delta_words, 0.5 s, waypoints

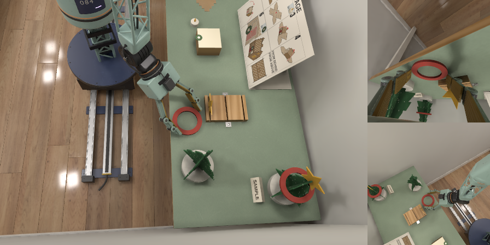R 97 1017 384, 56 70 -44, 61 0 79, 119. Base. Camera 1042, 8 94 34, 100 -8 0

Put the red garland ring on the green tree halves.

R right 11 up 171 near 57 cw 24 close 9 B500500500
